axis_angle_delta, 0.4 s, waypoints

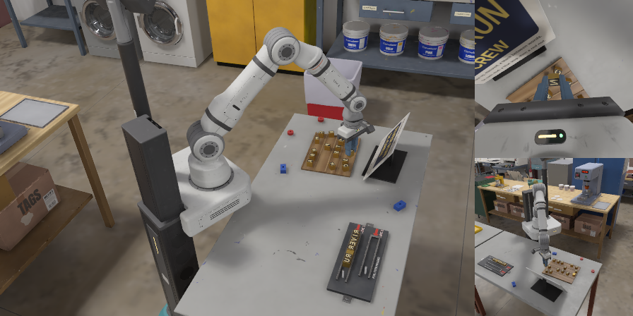R 568 -205 108, 0 0 -100, -100 -1 0, 21. Base. Camera -589 -1168 1244, 44 66 -61, 79 -60 -9

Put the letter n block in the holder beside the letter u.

position: -11.3 -9.8 0.0; rotation: 0.00 0.01 -1.00 18.5; gripper: 1.1
base: 0.0 0.0 0.0
